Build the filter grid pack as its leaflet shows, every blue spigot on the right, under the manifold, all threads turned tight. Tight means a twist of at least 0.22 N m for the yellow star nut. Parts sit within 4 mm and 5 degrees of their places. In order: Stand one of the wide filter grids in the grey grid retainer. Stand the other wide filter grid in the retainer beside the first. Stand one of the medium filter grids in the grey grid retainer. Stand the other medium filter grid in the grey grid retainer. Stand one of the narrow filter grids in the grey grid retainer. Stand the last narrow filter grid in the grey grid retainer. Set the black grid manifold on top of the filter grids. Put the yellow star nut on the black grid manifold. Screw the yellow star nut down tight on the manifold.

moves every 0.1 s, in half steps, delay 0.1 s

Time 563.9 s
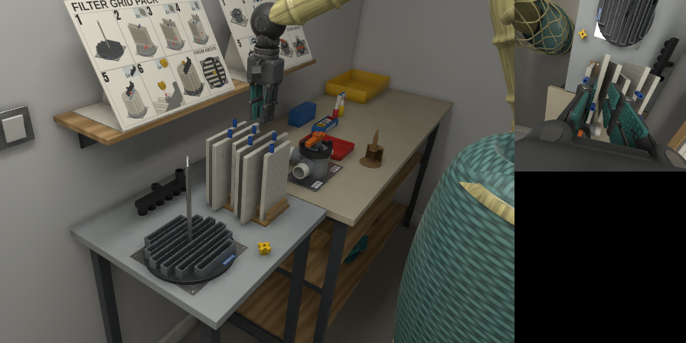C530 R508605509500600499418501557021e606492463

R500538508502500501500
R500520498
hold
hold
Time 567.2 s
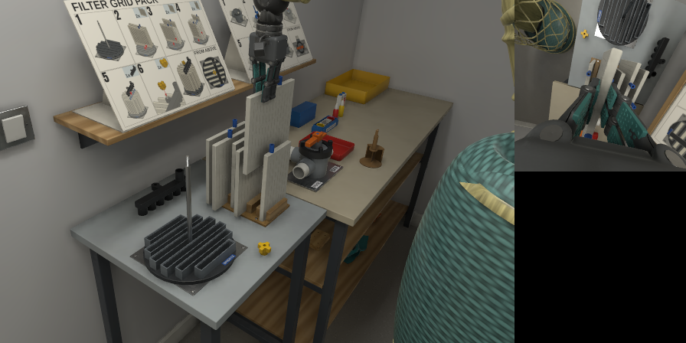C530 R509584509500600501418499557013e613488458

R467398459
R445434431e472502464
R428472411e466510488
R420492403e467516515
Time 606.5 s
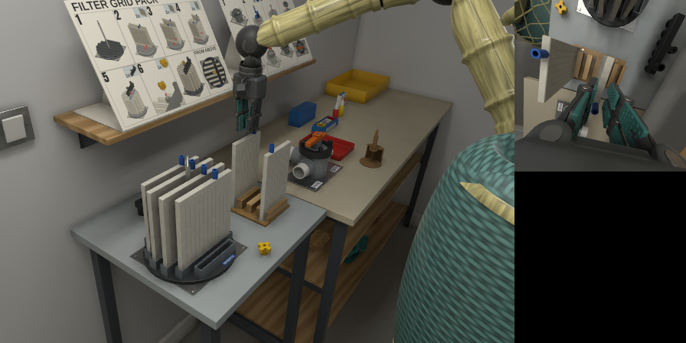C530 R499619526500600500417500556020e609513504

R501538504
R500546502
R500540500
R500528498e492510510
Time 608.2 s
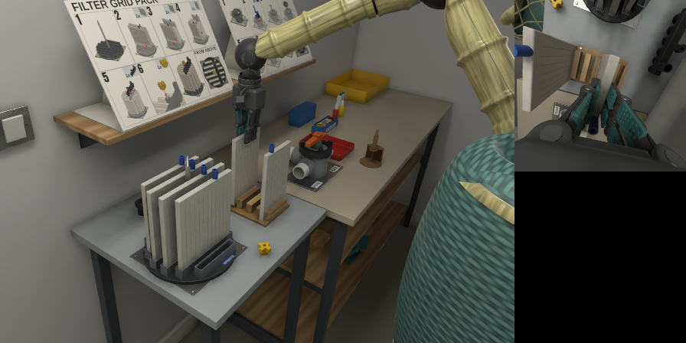C530 R499623527500600500417500556013e607515505

R502394500e529472484
R500380500e528470479
R500376498e523472476
R500374498e520474474
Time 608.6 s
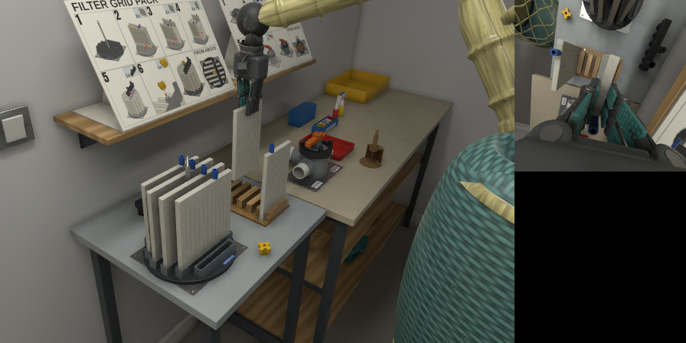C530 R499601527500600500417500556013e612510502

R500376500e514476476
R497376497e508478475
R481388482e488484470
R459402461e465490461
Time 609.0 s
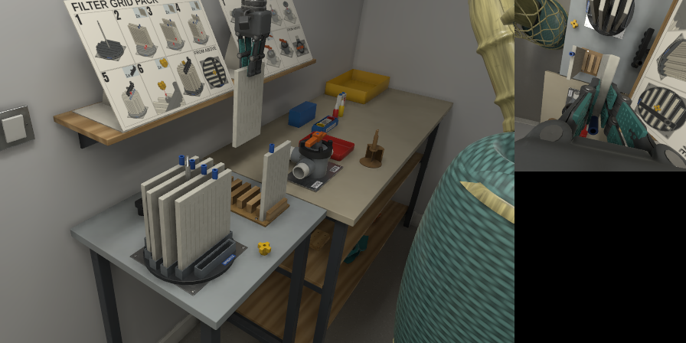C530 R498574526500600500417500556013e615504496

R434438434e444498457
R417474418e427506455
R409494412e420512452
R407498412e417518451
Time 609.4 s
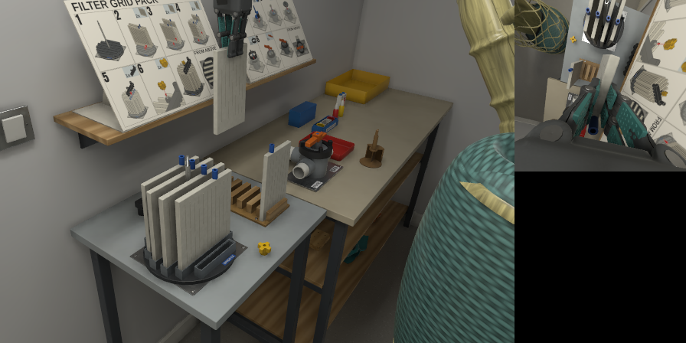C530 R484562512500600500417500556013e605504487

R409498412e417522451
R411502411e419528450
R411506411e419532448
R412512413e419538448
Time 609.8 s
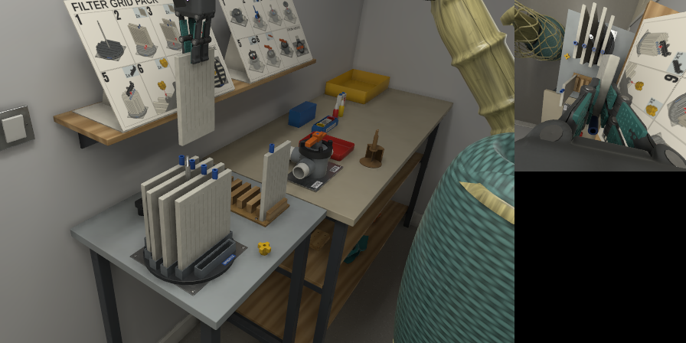C530 R462563490500600500417500556013e581511473

R420530421e427548473
R431558433500502502500e441556503
R460590465500502502500e470544528
R487614491e493526537
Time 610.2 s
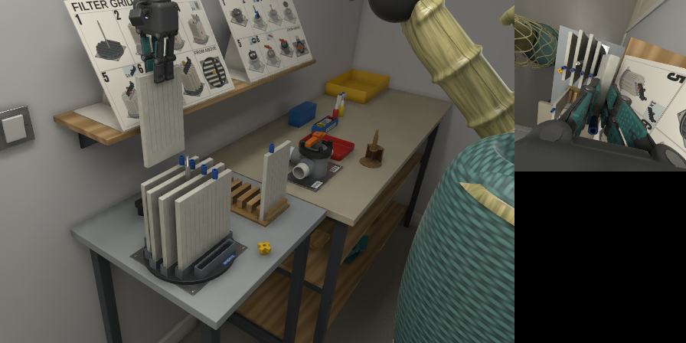C530 R448572475500600501418500557013e570519469

R502622501e501518535
R502622501e497518530
R500618500e492522525
R500602502e490522519
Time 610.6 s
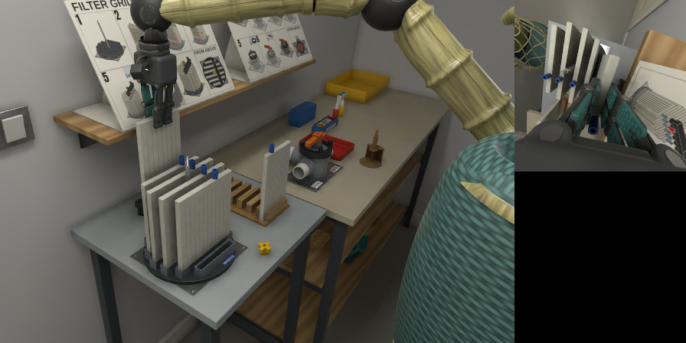C530 R447602475500600500418500557013e567526477

R502576501e491518513
R502550501e494512508
R502534500e495510505
R500524500
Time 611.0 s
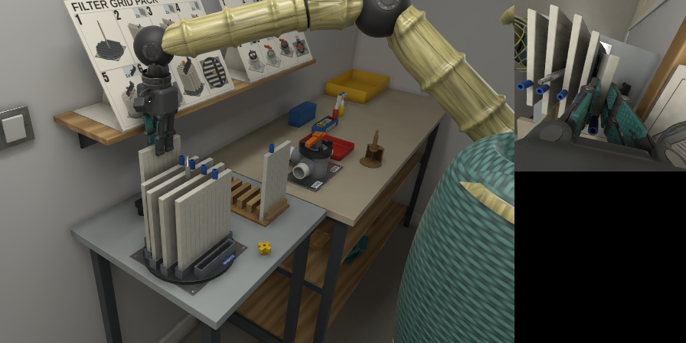C530 R447614475500600500418499557013e566529479

R500512500
hold
hold
hold
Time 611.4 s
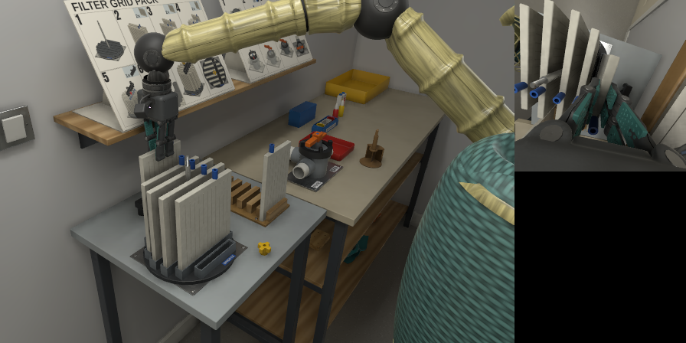C530 R447616475500600500418499557013e565530480

R502508500
R504518499
R503524497
R501526498
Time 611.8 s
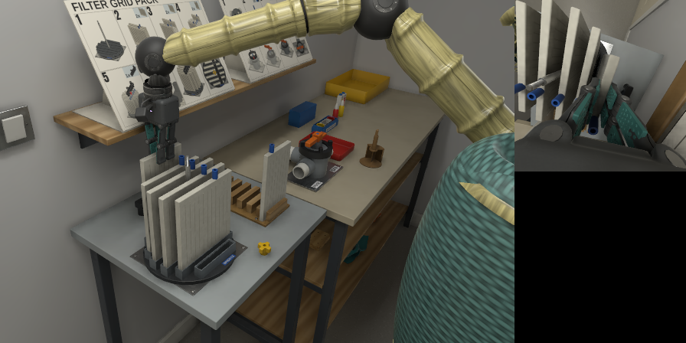C530 R448620475500600500417500557013e565530480

R500530500
R500532500
R502528500
R500520500e496510509
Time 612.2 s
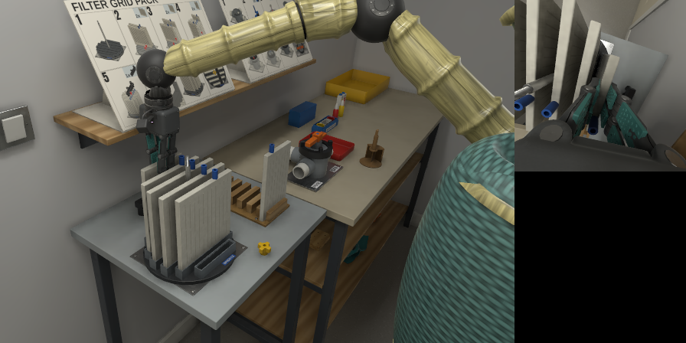C530 R448627475499600500418499557013e564532480

R500510500
hold
hold
hold
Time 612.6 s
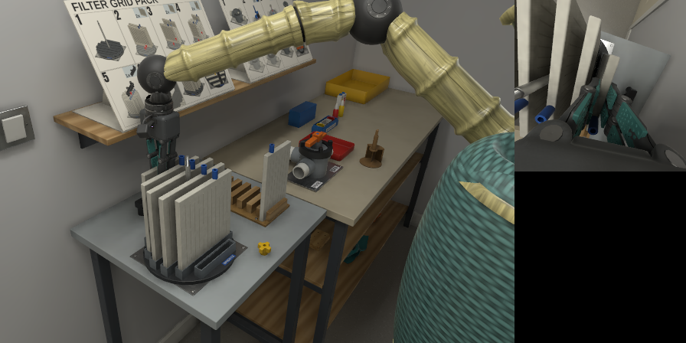C530 R448628475499600500418499557013e563533481

hold
R500500500500500500510
R500500500500500500506
hold
hold
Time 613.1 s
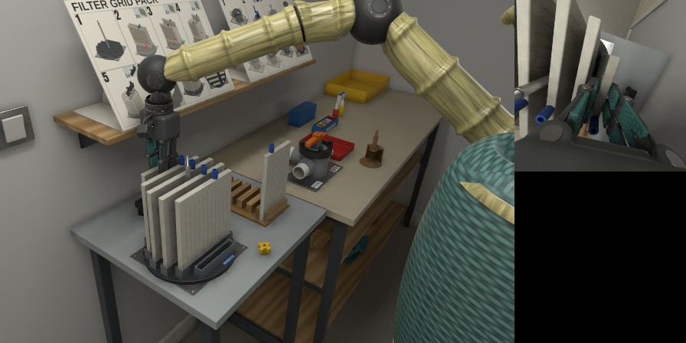C530 R448628475499600500418499557020e563533481

R500498500
R500488500
R500474498
R499448496
